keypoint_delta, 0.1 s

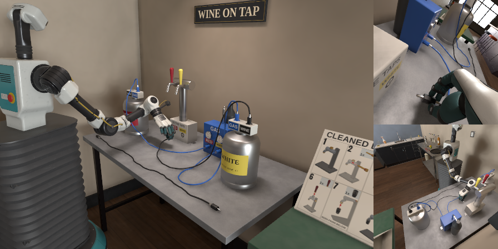R -98 566 1455, 16 99 1, 60 -9 -79, 10, tips 15 35 124, 24 60 126, 6 59 125, -10 43 56, -22 42 51. Base. Camera 1363, 0 32 95, 100 -1 0

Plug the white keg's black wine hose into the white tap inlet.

R501501502506499492495501507t502515495i498491497m500493497r500500500l501499501
